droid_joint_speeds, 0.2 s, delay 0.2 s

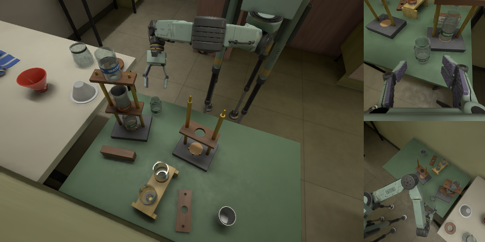R joints 25 114 108 117 98 108 -152, 486 -380 869, 74 20 -64, 26 -97 0, 77. Torso joints 618. Base. Camera 1022 -105 1476, -53 -14 -84, -30 95 4

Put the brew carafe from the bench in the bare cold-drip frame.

[-0.16, -0.12, 0.23, -0.04, 0.30, -0.21, 0.09, 0.36, 0.000, 0.000, 0.000, 0.00]
